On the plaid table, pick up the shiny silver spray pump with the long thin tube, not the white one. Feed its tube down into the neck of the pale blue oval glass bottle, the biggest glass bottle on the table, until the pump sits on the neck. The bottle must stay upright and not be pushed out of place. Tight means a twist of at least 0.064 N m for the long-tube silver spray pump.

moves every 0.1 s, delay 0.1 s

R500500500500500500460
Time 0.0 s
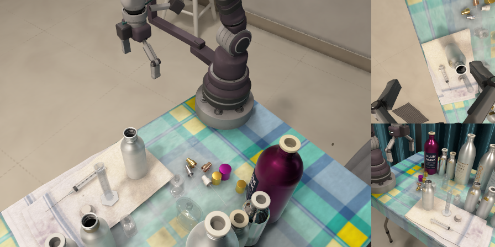C550 R479613386500600500566500424092e518574411

R504505495500500500460
R511514488500500500460
R518525480500497500500
R523535475500492500460
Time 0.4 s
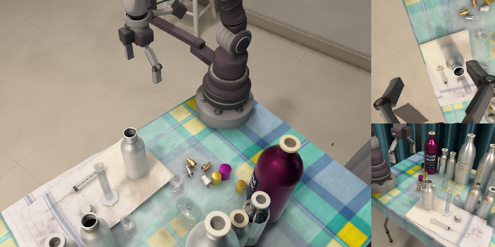C550 R481615383500600500566500425082e519574411

R524537474500485500460
R521535478500480500460
R518530482499477500464
R515526485499475500500
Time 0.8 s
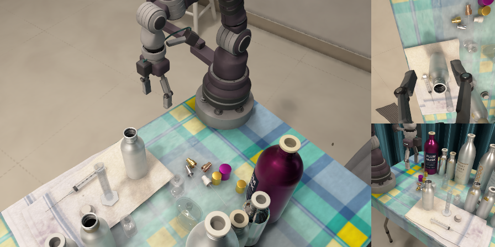C550 R488627375500600501577501436046e521573409

R513524487499475499500
R512524488500474499500
R512524488499475499500
R512524489497475499500
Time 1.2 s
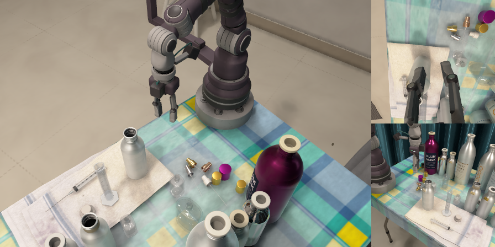C550 R492634371500600500591500458024e521574407

R511523490494476498500
R510521491490478497500
R509520492487480496500
R508519494484481496500
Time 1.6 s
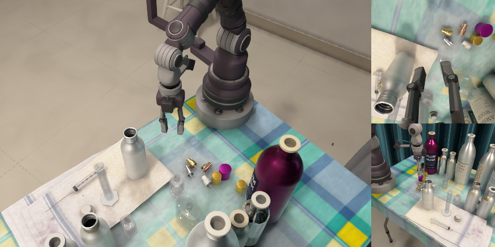C550 R496643368503600493599496488024e520575405

R508519495483482496500
R508518495482482496500
R508518495482482497500
R507518495481483498500
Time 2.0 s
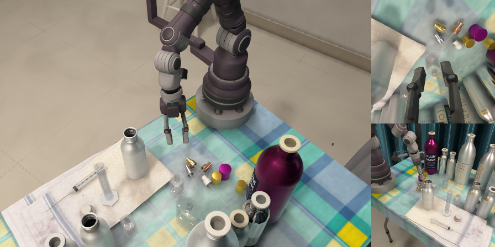C550 R499650366511596476599491510024e518575406

R507519495481484498500
R508520495480485498500
R508523496479486499500
R509525496478488499500
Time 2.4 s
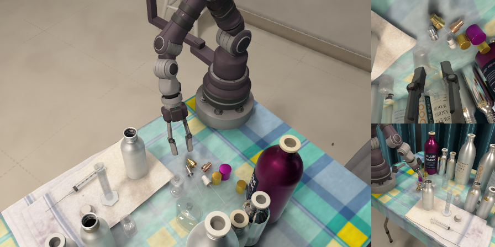C550 R501656364520589458595493530024e513577405

R509527496481490499500
R509527497486493499500
R507521498492496499500
R505513499
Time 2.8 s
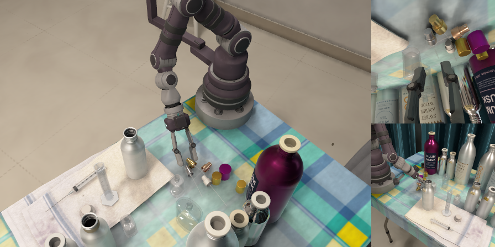C550 R504665363526578443591499542024e503585403

hold
hold
hold
R500501500
R500506500
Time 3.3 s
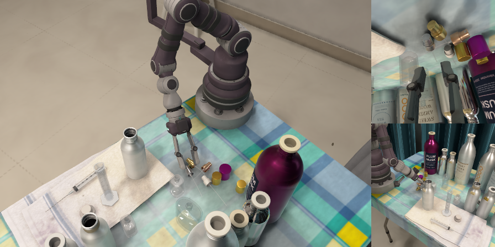C550 R505667362527577442591500542024e500588402

R500512499
R500517499
R500520499
R500519500
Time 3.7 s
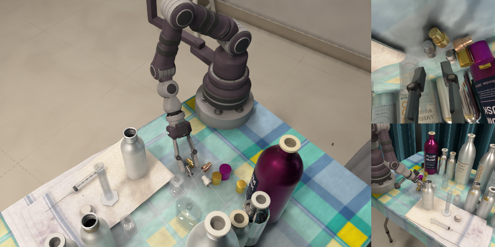C550 R505671362527577442591500542024e498590401

R500517500
R500513500
R500509500
R500505500
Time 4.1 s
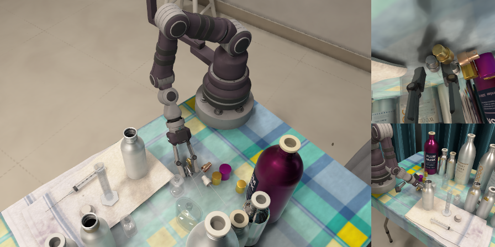C550 R505677362527577442591500542024e495595399

R500503500499500500485
R501501501
R502500501500500500500
R502500501
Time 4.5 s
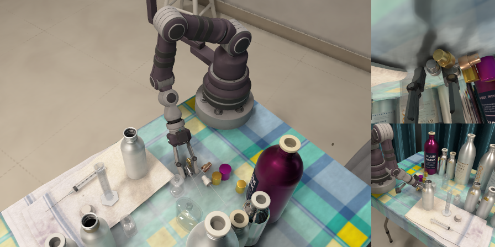C550 R505678362527576441591500542024e494597399

hold
hold
hold
R500490502
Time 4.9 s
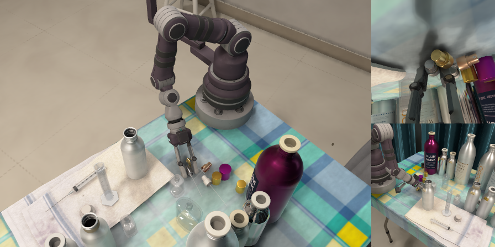C550 R506678362527577442591500542017e494597399

R499479504502498500500
R498469507505494504500
R497466508508488508500
R497467507510484511500
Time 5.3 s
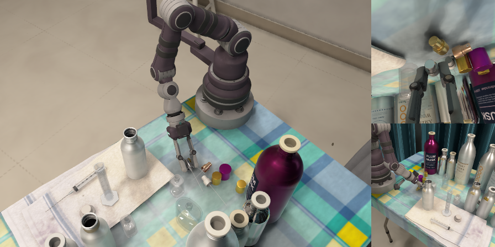C550 R505671364528579445589500545017e497591400

R497471505510482512500
R497473503509481512500
R498475501509480512500
R498475498508479512500
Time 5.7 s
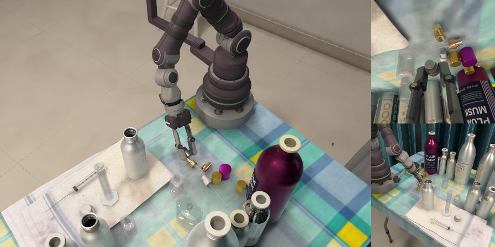C550 R504661366526588460577506563017e508581402

R498476496508479512500
R498477493507479512500
R499477491506479512500
R500479489504479513500
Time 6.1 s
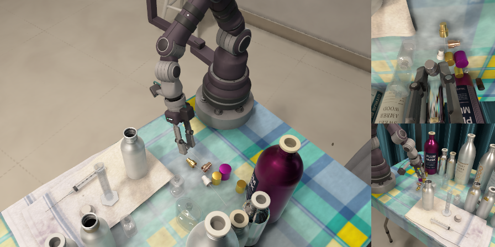C550 R504653364521594474559509580017e515577404

R500480488503479513500
R500482487502479514500
R500483486501480515500
R501484486500480515500
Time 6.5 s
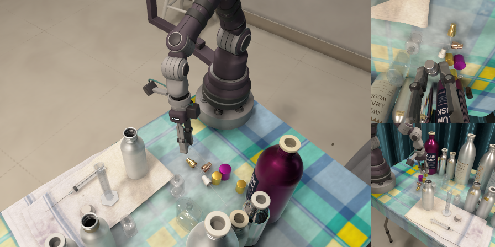C550 R503647360511598482536513592017e519576403

R501486486499481516500
R501487485498481516500
R502488485498482517500
R502489485497482517500
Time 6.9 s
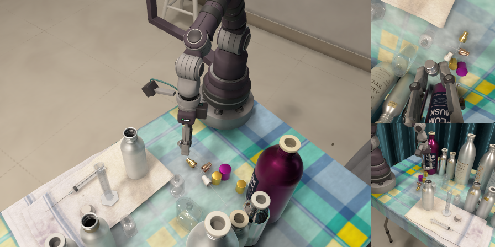C550 R504642355497598482512518598017e523575403

R502490485497482518500
R502491485497483518500
R502491485496483519500
R502492486496484519500
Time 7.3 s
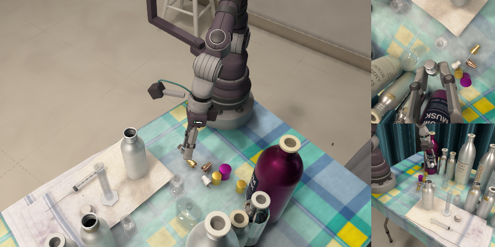C550 R504638350482595477488521597017e526574403

R502493486496484519500
R502494486497484519500
R502494485497484520500
R502495485497484520500
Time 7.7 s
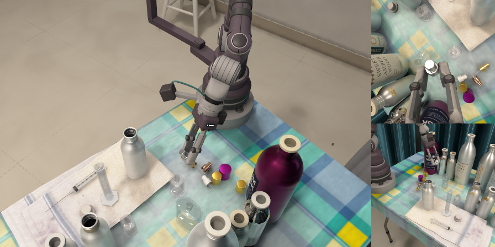C550 R505636346467589468466520592017e529574403

R502495485497485520500
R502496484497485520500
R503496483498485520500
R503498480498485521500
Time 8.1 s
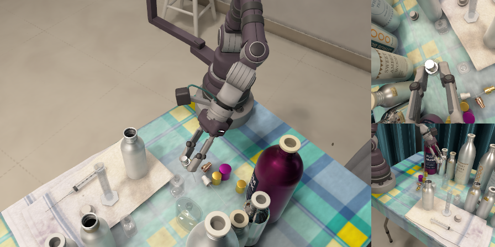C550 R506635341454578458446513583017e531575401

R504499477498486520500
R504505476498489516500
R504509478498493510500
R503509485
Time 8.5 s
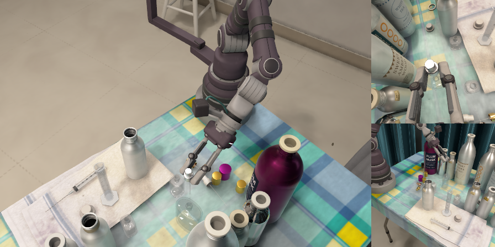C550 R507635334446567450434502575017e534578396

R502505492499499502500
hold
hold
hold
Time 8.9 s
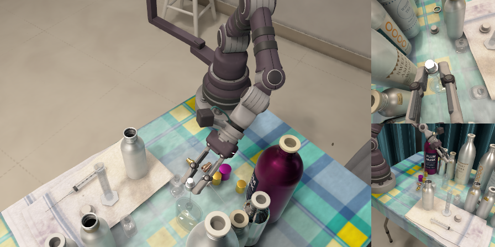C550 R507637330444564448432500573017e535580392

R500503501
R500507501501500501500
R500513501
R500518500
R501523500
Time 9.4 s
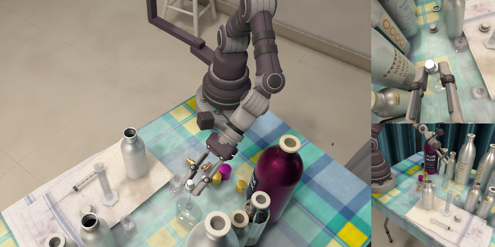C550 R507639330443564448432499573017e535581391

R501526500
R501528500
R500528500
R500525500
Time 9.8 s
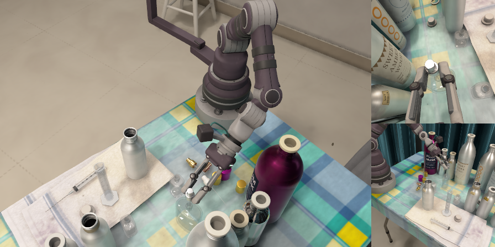C550 R508648330443564448432499573017e536584387

R500520501
R500512501
R500506500
R500502500
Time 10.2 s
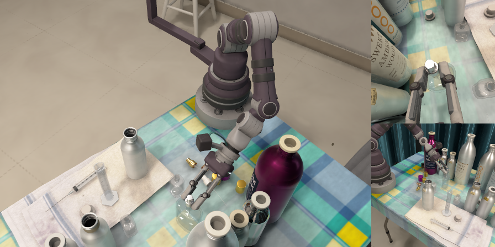C550 R508654331443564448432499573017e536588383

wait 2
R500501500
R500503500
R500505500
R500506500
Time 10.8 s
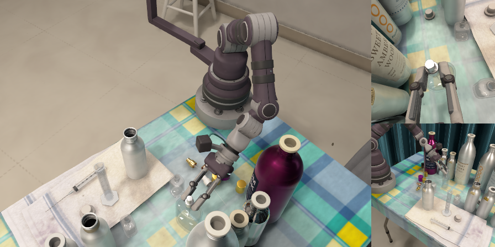C550 R508655330443564448432499573017e536589383

R500506500
R500506500
R500506500
R500507500
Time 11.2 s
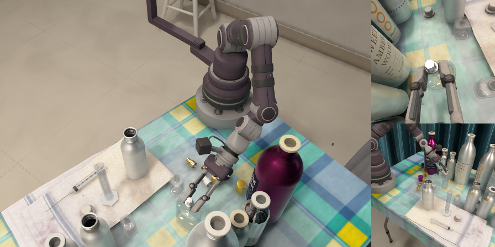C550 R508657330443564448432499573017e537590382

R500506500
hold
R500500500
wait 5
R500500500500500500510
hold
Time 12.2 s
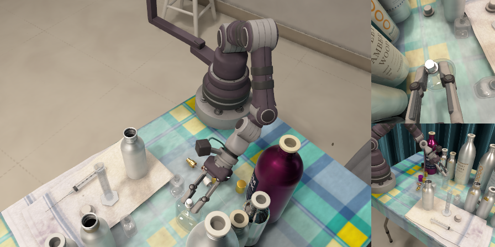C550 R507658331443564448432499573017e537591381

hold
hold
hold
hold
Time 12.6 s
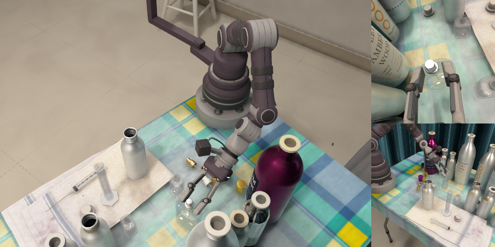C550 R507658331443564448432499573027e537591381

R500500500501500499500
R500500499504500496500
R500499499507500492500
R499498499511500487500
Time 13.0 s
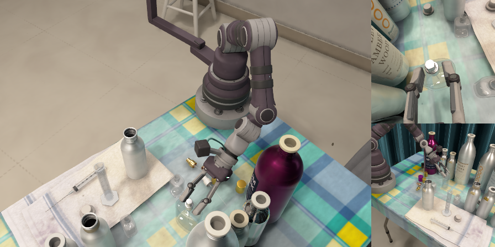C550 R507658330445567450432499573027e536590382

R499498499514500484500
R499498499516500483500
R499497498516500482500
R499497498516499482500
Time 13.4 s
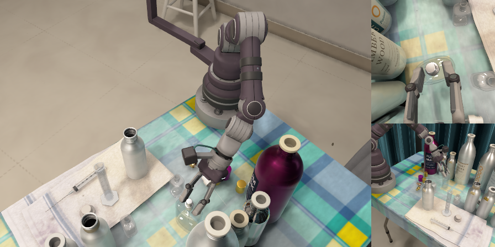C550 R507658330458582462432499573027e532588383

R498498498516499482500
R498498498516499482500
R498498498516500482500
R498498498516500482500
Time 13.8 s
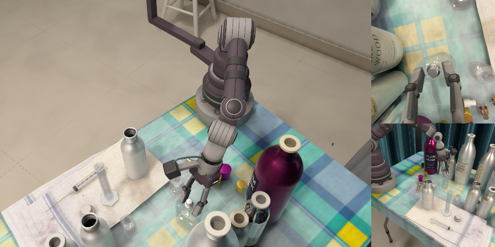C550 R507657329476595478432500573027e526590382

R498499499516500483500
R498499499514500485500
R498499500511500487500
R499499500507500492500
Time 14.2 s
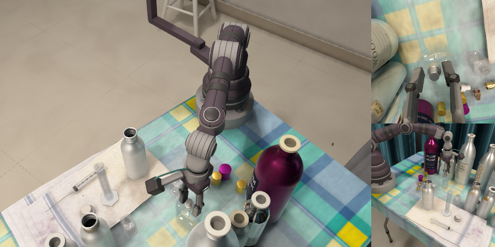C550 R506657329493600494432500573027e521600377

hold
hold
hold
hold
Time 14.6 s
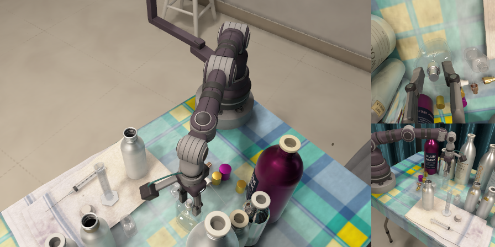C550 R506656329500600500432500573027e519607375

hold
R500500500500500500482
hold
hold
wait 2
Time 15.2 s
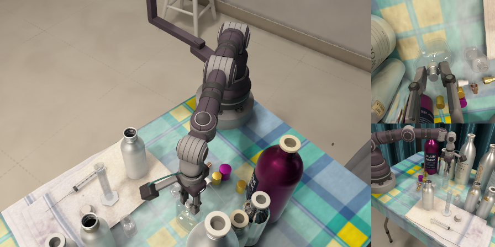C550 R506656329500600500432500573018e519607375

hold
R500502500
R500503500
R500504500
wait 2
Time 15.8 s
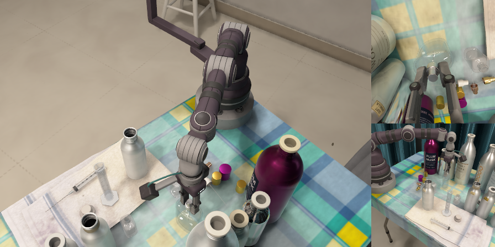C550 R506656329500600500432500573017e519607375

R500503500
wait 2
R500503500500513500500
R500503500500535500500
R500503500500555500500
R500503500500567500500
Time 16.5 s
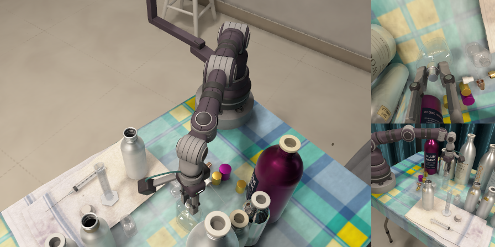C550 R506656329500600499448501586017e519607375

R500503500500572500500
R500503500500573500500
R500503500501574500500
R500503500500574499500
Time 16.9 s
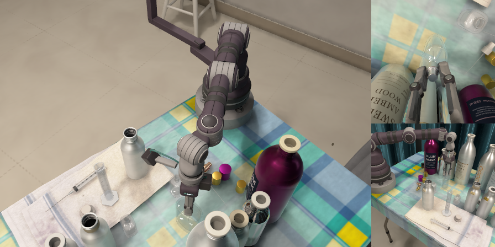C550 R506656329500600499515501599017e521610374

R500503501500574499500
R500503501500574499500
R500503501501574499500
R500503501501574499500
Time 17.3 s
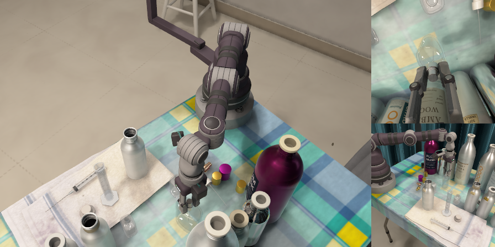C550 R506657329500600499589501546017e521613373

R500503501501574500500
R500503501500574500500
R500503500500574500500
R500503500500574499500
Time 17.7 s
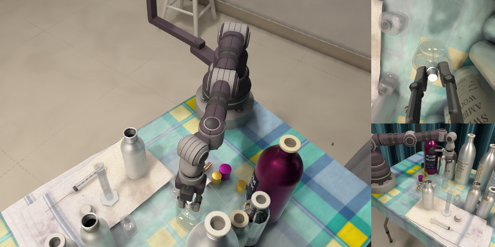C550 R506657329499600499594501465017e521614373

R501503500500573499500
R501503500500573499500
R501503500500565500500
R500503500500550500500
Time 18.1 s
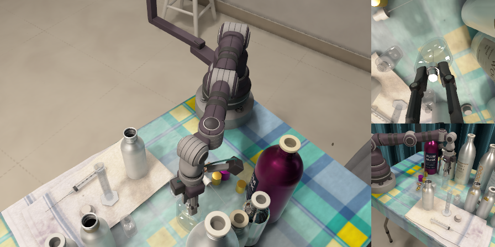C550 R506657329499600500538500408017e521614373

R500503500500532500510
hold
hold
hold
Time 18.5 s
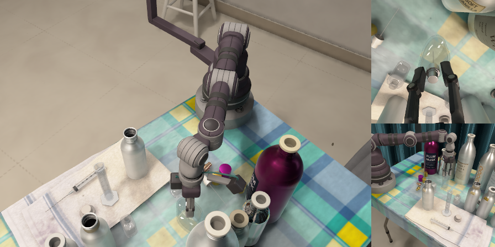C550 R506658329499600500503500400027e521614373

R500498500500489500500
R500496500500467500500
R500496500500447500500
R500497500500436500500
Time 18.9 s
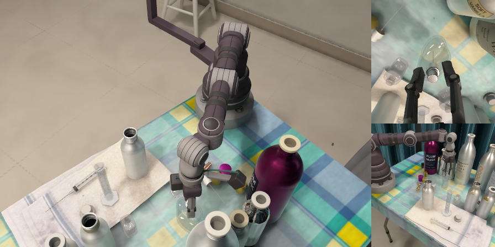C550 R506657329499600500514500401028e521614373

R500498500500432500500
R500499500500431500500
R500499500500430500500
R500500500500430500500
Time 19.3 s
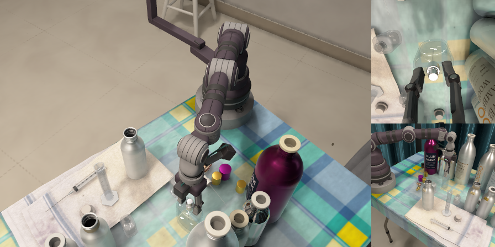C550 R506656329499600500584500446028e520608374

R500500500500430500500
R500500500500430500500
R501500500500431500500
R500500500501431500500
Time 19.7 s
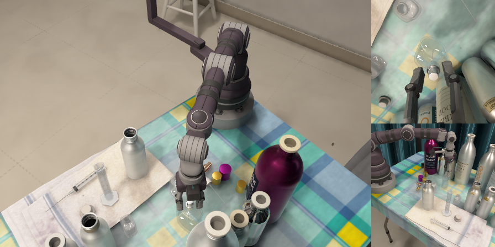C550 R506656329500600499599500513028e518606375

R500500500501431500500
R500500500500430500500
R500500500500430500500
R500500500500430500500
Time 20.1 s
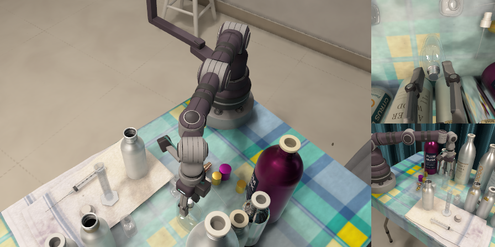C550 R506656329500600500552500586028e517610375

R499500500500431500500
R500500500500431500500
R500500500500431500500
R500500500500430500500
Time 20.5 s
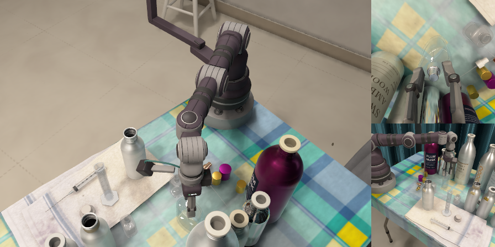C550 R506656329500600500475500597028e516613374

R500500500500442500481
R500500500500463500500
hold
hold
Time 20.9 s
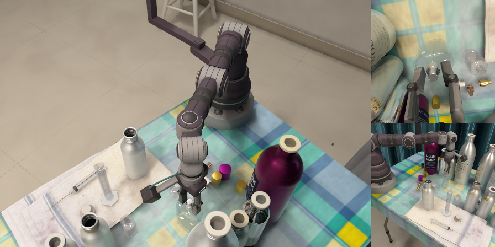C550 R506656329500600500426500568024e516614374

hold
R500501500
R500502500
R500503500
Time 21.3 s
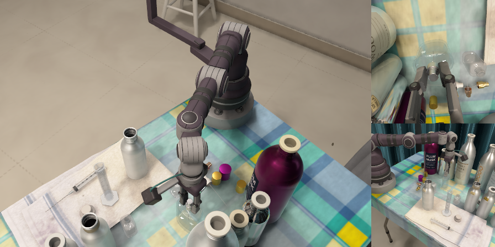C550 R506656329500600500423500564018e516614374

R500504500
hold
hold
R500503500
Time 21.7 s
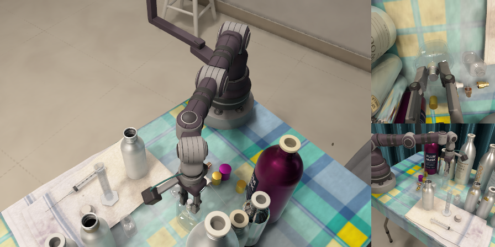C550 R506656329500600500423500564018e516614374

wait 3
R500504500
R500504500500512500500
R500504500500534500500
R500504500500554500500
R500505500500566500500
